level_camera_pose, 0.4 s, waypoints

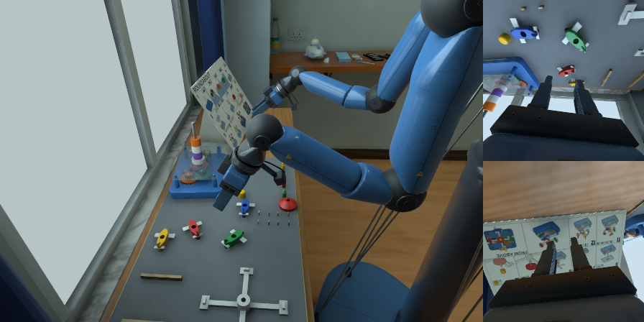R 39 534 1173, -75 66 2, -3 0 -100, 30. L -64 490 576, -44 88 15, -32 0 -95, 43. Base. Camera 1502, -2 55 83, 100 4 0
R510633543425566502497500400030 L484623394456588515468500405043 B500500500

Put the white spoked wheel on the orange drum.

L491631360456588516466500406043
